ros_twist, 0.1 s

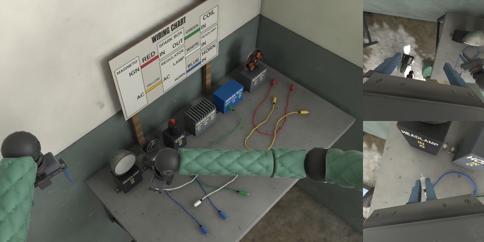R 783 122 69, 26 22 -94, 64 -77 0, 12. L 821 421 352, 0 0 -100, 0 -100 0, 110. Base. Camera 165 376 1288, 52 -33 -79, -60 -80 -6

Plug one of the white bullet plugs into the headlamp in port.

right_twist: {linear: {x: 0.055, y: 0.101, z: -0.004}, angular: {x: 0.00, y: -0.01, z: -1.24}}
right_gripper: {position: 0.000}
left_twist: {linear: {x: 0.000, y: 0.000, z: 0.000}, angular: {x: 0.00, y: 0.00, z: 0.00}}
left_gripper: {position: 0.110}
cmd_vel: {linear: {x: 0.000, y: 0.000}, angular: {z: 0.00}}
